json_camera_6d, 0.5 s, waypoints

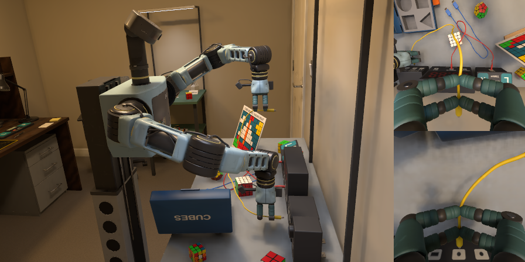R 236 302 1121, 7 94 32, 19 -33 92, 0, tips 19 -5 109, 19 7 109, -19 7 109, -19 -7 109. L 246 -69 1266, 8 94 32, 17 -33 93, 0, tips 19 5 109, 19 -7 109, -19 -8 108, -19 6 108. Base. Camera 701, -8 -94 -32
{"right": {"position": [0.236, 0.302, 1.121], "rotation": [-0.980, 0.005, 0.200, 0.187, -0.331, 0.925], "gripper": 0.000, "thumb": [0.019, -0.005, 0.109], "index": [0.019, 0.007, 0.109], "middle": [-0.019, 0.007, 0.109], "ring": [-0.019, -0.007, 0.109]}, "left": {"position": [0.246, -0.069, 1.266], "rotation": [-0.982, 0.015, 0.188, 0.173, -0.330, 0.928], "gripper": 0.000, "thumb": [0.019, 0.005, 0.109], "index": [0.019, -0.007, 0.109], "middle": [-0.019, -0.008, 0.108], "ring": [-0.019, 0.006, 0.108]}, "base": [0.000, 0.000, 0.000]}

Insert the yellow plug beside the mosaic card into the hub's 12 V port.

{"right": {"position": [0.239, 0.304, 1.121], "rotation": [-0.981, 0.012, 0.191, 0.177, -0.333, 0.926], "gripper": 0.000, "thumb": [0.019, 0.004, 0.102], "index": [0.019, -0.007, 0.098], "middle": [-0.019, -0.007, 0.097], "ring": [-0.019, 0.007, 0.097]}, "left": {"position": [0.245, -0.069, 1.266], "rotation": [-0.982, 0.015, 0.188, 0.173, -0.331, 0.928], "gripper": 0.000, "thumb": [0.019, -0.004, 0.101], "index": [0.019, 0.007, 0.098], "middle": [-0.019, 0.004, 0.098], "ring": [-0.019, -0.006, 0.098]}, "base": [0.000, -0.001, 0.000]}
